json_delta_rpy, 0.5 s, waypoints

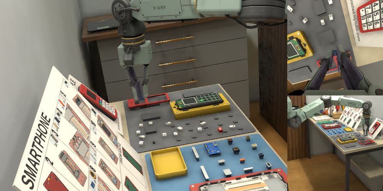R 829 -98 828, 1 0 -100, 97 -26 1, 9. Base. Camera 801 934 1259, 2 -92 -39, -99 4 -14

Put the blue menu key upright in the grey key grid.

{"arm": {"position": {"x": -63.0, "y": 11.5, "z": -0.6}, "rotation": {"roll": 0.6, "pitch": 0.4, "yaw": -62.1}, "grip": 0.07}, "base": {"forward": -0.1, "left": 0.0, "turn_left": 0.0}}
